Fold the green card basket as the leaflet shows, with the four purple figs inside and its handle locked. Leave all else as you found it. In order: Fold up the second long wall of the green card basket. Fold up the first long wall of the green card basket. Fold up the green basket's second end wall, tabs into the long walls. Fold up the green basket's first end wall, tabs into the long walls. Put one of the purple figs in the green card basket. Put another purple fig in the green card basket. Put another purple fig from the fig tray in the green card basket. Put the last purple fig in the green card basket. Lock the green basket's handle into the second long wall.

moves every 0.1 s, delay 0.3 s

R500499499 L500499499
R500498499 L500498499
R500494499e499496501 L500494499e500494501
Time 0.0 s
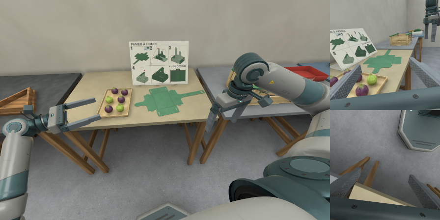C546 R561616330500600500407500462128e639578314 L421608351586507551551497414128e378638240 E478545

R500488499e499490501 L500488499e500489501
R500481499e499483501 L500481499e501481501
R500475498e499477501 L500475498e501476501
R500468498e498474503 L500468498e500471502
R500465499e497472504 L500465498e499469502
R499464499e497472504 L499464499e498468503
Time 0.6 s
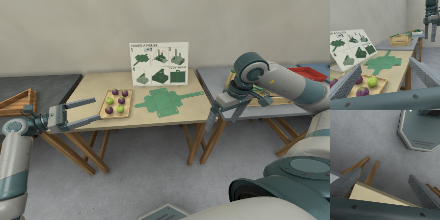C546 R561616330500600500407500462128e639578314 L421608351586507551551497414128e378638240 E478545

R499467499e497473503 L499466499e499469502
R499469499e498473502 L500468499e500470502
R500471499e499473501 L500471499e501471501
R500470499e499472501 L500471499e501471501
R500470498e499472501 L500470499e500471501
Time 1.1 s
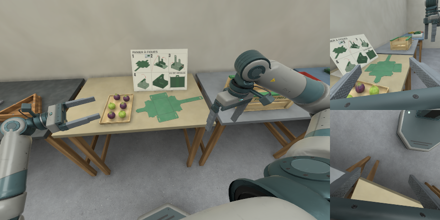C546 R561615330500600500407500462128e638579314 L421606351586507551551497414128e377639241 E478545

R500470498e499473501 L500471498e500471501
R500472498e499473501 L500472498e501472501
R500471499e499473501 L500471498e501472501
R500470499e498473502 L500470499e501471501
R500470499e498473502 L500470499e500470502
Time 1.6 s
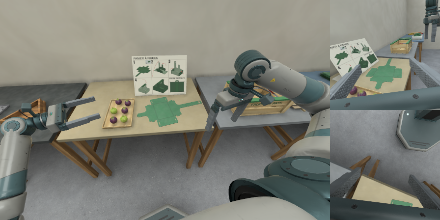C546 R561615330500600500407500462128e638578314 L421606350586507551551497414128e377638241 E478545

R500470499e498473502 L499470499e500470501
R500471499e499473501 L499471499e500471501
R500471499e499473501 L499471499e500471501
R500472498e499473501 L500472499e501472501
R499471498e498473502 L500471498e501471501
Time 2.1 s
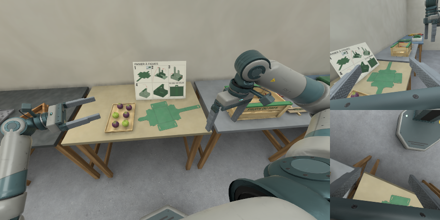C546 R561615330500600500407500462128e638578314 L421606350586507551551497414128e377638240 E478545

R499471498e498472501 L500471498e501471501
R499472499e499473501 L500472498e501471501
R500477499e500474499 L500477499e502474500
R500483499e500481499 L500483499e502481500
hold
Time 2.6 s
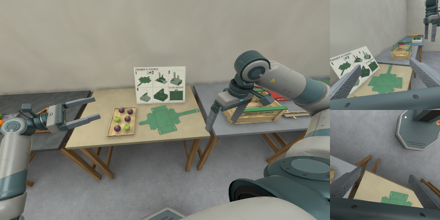C546 R561615330500600500407500462128e638579314 L421606350586507551551497414128e377639240 E478545

hold
hold
hold
B500499500
B500492498
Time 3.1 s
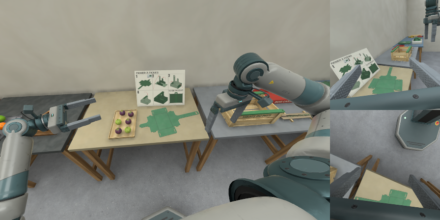C546 R561616330500600500407500462128e639578314 L421608350586507551551497414128e378638240 E478545

B501480494
B501466491
B501455488
B501445485
B501439483
B501436483
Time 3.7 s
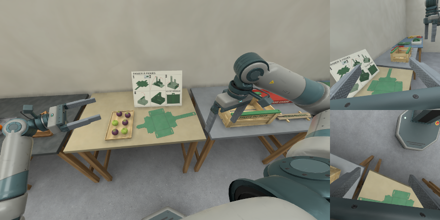C546 R562616330501600500407501462128e644578314 L421608351586507551551497414128e383638243 E478545

B501437483
B501441483
B500447485
B500456488
B501467491
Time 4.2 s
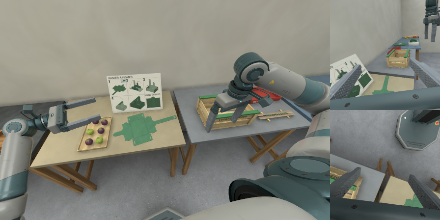C546 R561616330500600500407500462128e639578313 L421608350586507551551497414128e378638240 E478545

B501480494
hold
hold
L497499497
hold
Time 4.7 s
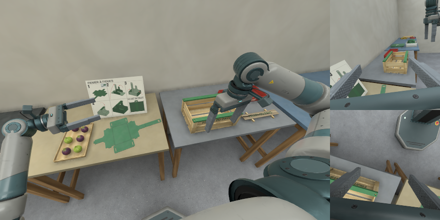C546 R560617330500600499407499462128e636578314 L420608350586507551551497414128e376638239 E478545

hold
hold
hold
hold
hold
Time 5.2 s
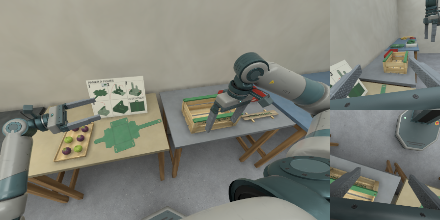C546 R561616330500600500407500462128e639578314 L421608351586507551551497414128e378638240 E478545

E504500
E524503
E555507
E588510
E608512
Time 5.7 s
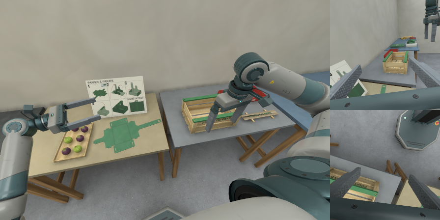C546 R562616330500600500407500463128e640578313 L422608351586507550551497414128e378638241 E479545

E608512
E587510
hold
hold
hold
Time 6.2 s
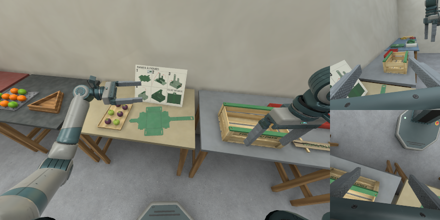C549 R602615291500600500400500509128e664576241 L486606373600507506507497400128e398637294 E505548

hold
hold
hold
hold
hold
R498500499500501501500
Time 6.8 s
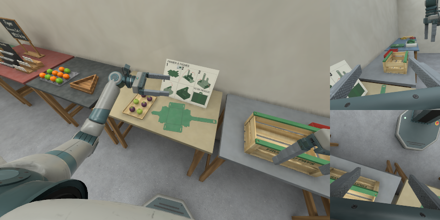C550 R610615277500600500402500522128e665576220 L506606374600507493494497400128e408637307 E513549

R495500500500502502500
R491501502500504504500
R486502504500506506500
R480504506500508508500e500506504
R475504508500510511500e498506506
R470504510500513513500e499506505
R465503512499515516500e498509506
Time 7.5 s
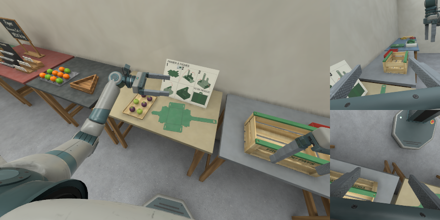C550 R607615278495600500404495526128e664577220 L506606374600507493494497400128e408637307 E513549

R460503513498518519500e497509506
R455501515496521521500e497510508
R452499517494523523500e498510507
R449496519492526525500e497512508
R447492522490528527500e497513507
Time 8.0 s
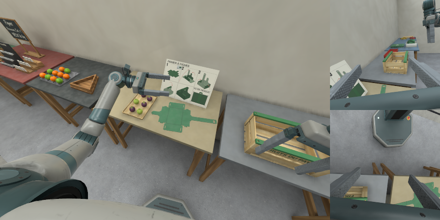C550 R593617283473596501415476547128e664580222 L506606374600507493494497400128e408637307 E513549

R445488524487530529500e497514507
R446484527484532531500e496515507
R447480531481534533500e495516507
R449476535477536535500e494518508
R453472540474537537500e494517508
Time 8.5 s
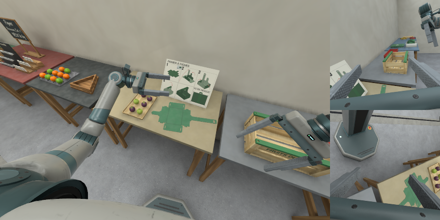C550 R573615292442581504451461578128e662584225 L506606374600507493494497400128e408637307 E513549

R459470544470537538500e494518508
R466469549467537540500e493518508
R474469554463537541500e492519509
R482470560461537543500e492520509
R492473564459536545500e491521509
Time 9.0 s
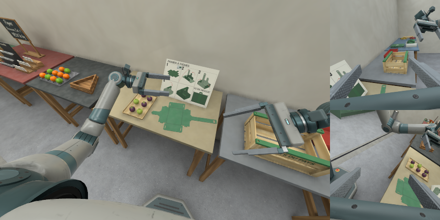C550 R556606306416553515505480598128e661589228 L506606374600507493494497400128e408637307 E513549

R502479568457535546500
R512486570456534548500
R522495572455534549500
R531505571455534550500
R540515570456533551500
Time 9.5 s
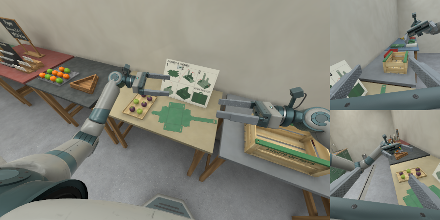C550 R551595330410515540542546578128e658596231 L506606374600507493494497400128e408637307 E513549

R546525567457533553500
R551533563459532554500
R549537558461532555500e484525512
R542536553465530556500e481525519
R528531548468528556500e477526527
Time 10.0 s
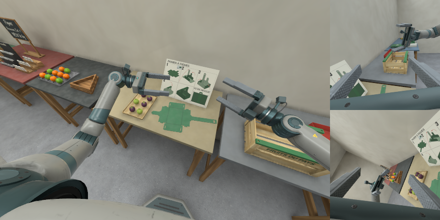C550 R564599357433494574511598517128e654604234 L506606373600507493494497400128e408637307 E513549

R511524542471524553500e473527534
R494519536474519549500
R480518529475514544500
R469518523475511539500
R461520517474508535500e468518540
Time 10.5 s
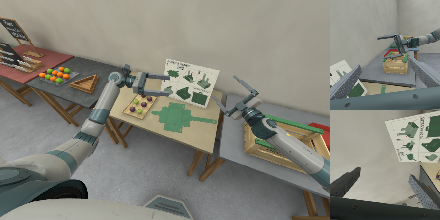C550 R577612379471499596435573481128e644617244 L506606373600507493494497400128e408637307 E513549

R455523511474506532500
R451528505473504530500
R449533501472503528500
R450541498470504527500
R454551495469505526500
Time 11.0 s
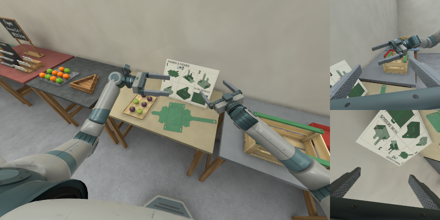C550 R563621386478520596407525474128e632625258 L506606373600507493494497400128e408637306 E513549

R460560493468508525500
R468567491468511524500e465519516
R474569490469513521500e467518512
R480566488472513518500e470516509
R484560488475513515500e474514506
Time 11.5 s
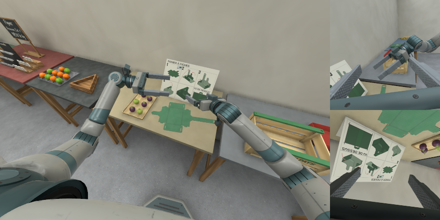C550 R547638385474546585404484479128e621630267 L506606373600507493494497400128e408637306 E513549

R487551487479512513500e478512504
R489543488483510510500e482510503
R492533489486508508500
R494523491490506505500
R497514494494504503500
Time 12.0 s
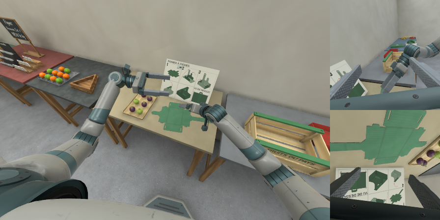C550 R539664381474568568410458507128e608637270 L506606373600507493494497400128e408637306 E513549

hold
hold
hold
hold
hold
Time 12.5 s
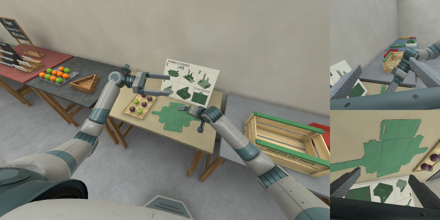C550 R537670379474573563412455516128e605639270 L506606373600507493494497400128e408637307 E513549

hold
R501499498
R501498498
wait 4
L501499498501500500500
L502500498502500500500
L503502497505501501500
L504503497507501501500
L505505496510502502500
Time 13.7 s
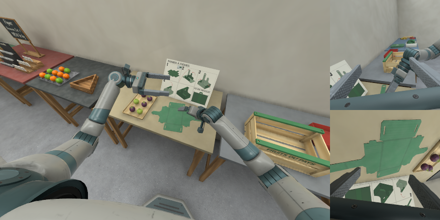C550 R538670379474573563412455516128e606639270 L506606373600507493494497400128e408637306 E513549

L506507495513502502500e500497503
L508508494516503503500e499497503
L509510493519503503500e499497503
L510511492522504503500e501497503
L511513492524505503500e502498503
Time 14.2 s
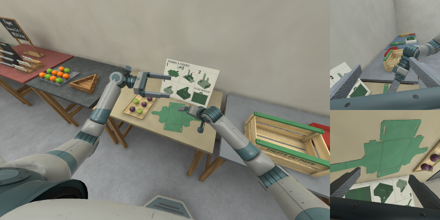C550 R538670379474573563412455516128e605639270 L507608372599509493492507401128e409637307 E513549

L511515491527506504500e502497504
L512517490529507504500e502497504
L512518489531508504500e501497504
L512519489533510504500e502497505
L512520488535511504500e502497505
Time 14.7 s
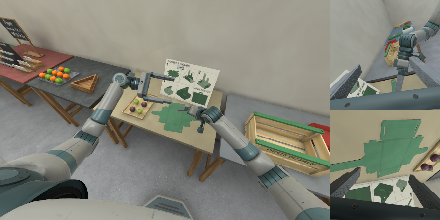C550 R538670379474573563412455516128e605639270 L511613370598517490485538409128e408636307 E513549

L513521487536512504500e502497505
L513522487538513504500e501497504
L512523486539515503500e501497505
L511524486540516503500e501496505
L511525485540517503500e501497504
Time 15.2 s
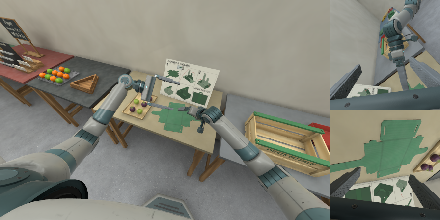C550 R538670379474573563412455516128e605639269 L516620366596526487473570434128e408635308 E513549

L510526485541518503500e502496504
L510526485541520503500e502497504
L509526485541521502500e502497505
L508527485541522502500e502497505
L506548490540524508500e503495507
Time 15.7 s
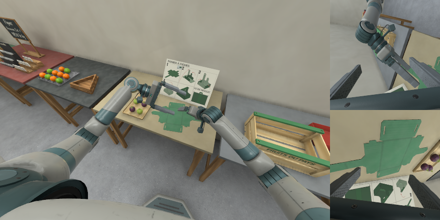C550 R538670379474573563412455516128e605639269 L521631360591539484460591492128e408634309 E513549

L504565499539525514500e508488516
L502571508535527519500e513478528
L498565516531528520500e515469536
L491556522528528520500e516463540
L482549527526528520500e516460539
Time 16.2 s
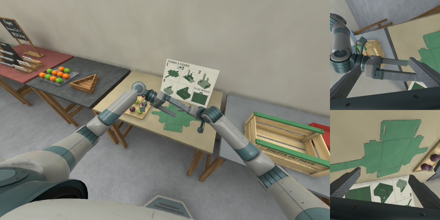C550 R538670379474573563412455516128e605639270 L523645357583553482460579547128e409633312 E513549

L473543531524527521500e515460536
L466537535522527521500e514459533
L460531538520526520500e514460530
L456525540518524520500e512461527
L453519541517522520500e511463524
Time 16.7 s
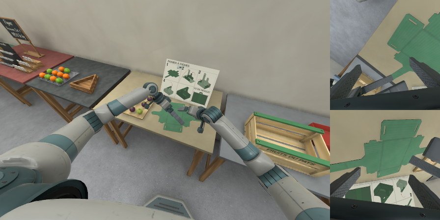C550 R538670379474573563412455516128e605639269 L518670366555581481471540587128e415617327 E513549

L451513541515521519500e510465521
L451508540513519518500e509467518
L452503538511517517500e509469516
L455499535510515515500e508472514
L459496532508513514500e508474512
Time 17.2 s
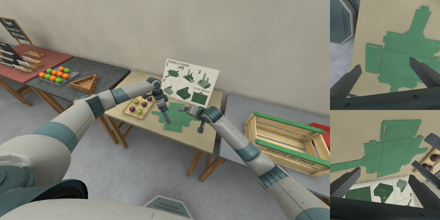C550 R537670378474573563412455516128e605639269 L501680382527596489495513599128e418602337 E513549

L463495528507511512500e507479510
L469494523505509510500e507483508
L475494518504507508500
L482495513503505506500
L489496507
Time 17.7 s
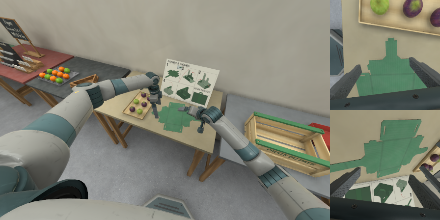C550 R538670378474573563412455516128e605639269 L486680395508600496511503599128e419594340 E513549

hold
hold
hold
hold
L500499499
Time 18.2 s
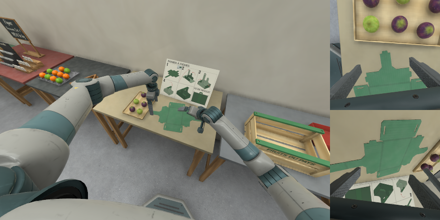C550 R538670378474573563412455516128e605639269 L479678400500600500518500598128e419590342 E513549

hold
hold
L501498498
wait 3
R500499498 L499498498500500501460
R500499498499500501500 L499498498500500501460
L499498498500500501460
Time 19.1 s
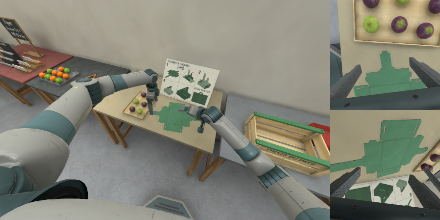C550 R538670378474573563412455516128e605639269 L479678400500600500518500598128e419590342 E513549

L500499498501500500464
hold
hold
L500499499500500500500
hold
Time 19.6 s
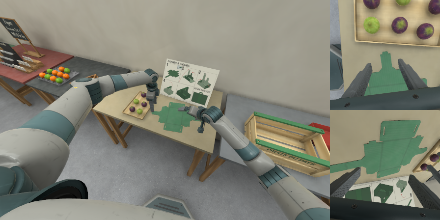C550 R537670378474573563413454517128e605638269 L479678400500600500518500598052e419590342 E513549

hold
hold
R497508500 L498508499
R494517500501500499500 L495518500
R491527500 L493529500
